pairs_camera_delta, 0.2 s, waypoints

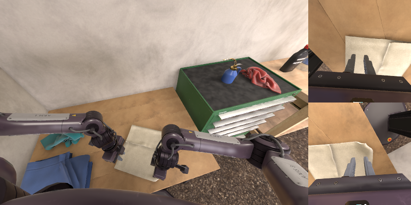R 21 321 579, -12 63 77, -25 73 -63, 22. L -170 277 617, 15 68 72, 24 -73 64, 22. Base. Head 9 49. Camera 1508, 0 -66 -75

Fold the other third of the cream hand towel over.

R: position x=-5 y=-1 z=+14 grip=+13 | L: position x=-2 y=+6 z=+0 grip=+13 | base forward=+0 left=+0 turn_left=-0.1 | head pan=-0.1 tilt=-0.2
